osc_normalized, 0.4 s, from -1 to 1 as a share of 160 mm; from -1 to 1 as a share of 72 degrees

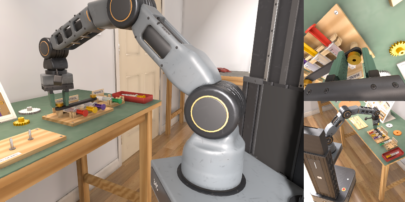R 434 -404 68, 0 0 -100, 94 34 0, 33. Base. Camera 325 390 259, -28 -93 -24, -96 28 1

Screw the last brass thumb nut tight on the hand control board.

[0.000, 0.000, 0.000, 0.000, -0.001, 0.643, 0.29, 0.000, 0.000, 0.000]
